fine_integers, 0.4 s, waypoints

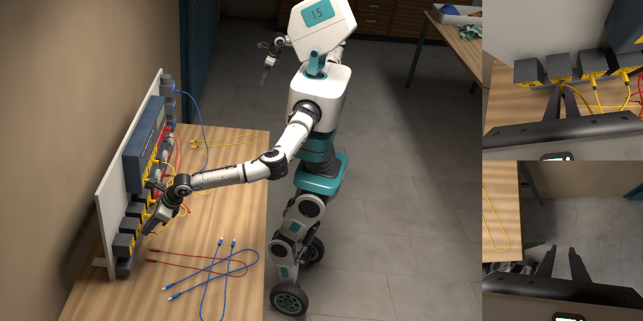R 415 -439 191, 25 2 -97, 10 -100 0, 32. L 451 732 129, 50 15 -85, 29 -96 0, 11. Base. Camera -196 1679 1274, 25 -76 -59, -93 -35 6
41486,-43911,19141,-31010,-1547,-3891,3203,45123,73156,12947,-29211,-4273,-8225,1070,0,0,0

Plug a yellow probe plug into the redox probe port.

41508,-43934,19113,-31009,-1547,-3886,3203,45698,73163,13087,-29131,-4244,-8458,0,4,-2,-1
